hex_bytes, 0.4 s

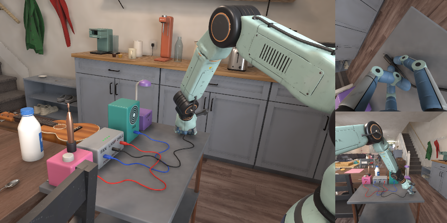R 114 453 1029, 12 74 66, -13 67 -73, 23, tips 0 28 102, 13 7 146, -13 7 146. Base. Camera 471, 2 34 94, 100 -6 0

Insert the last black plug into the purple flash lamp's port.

8027F780A800800800E468008008006E475D75491276C753800800800
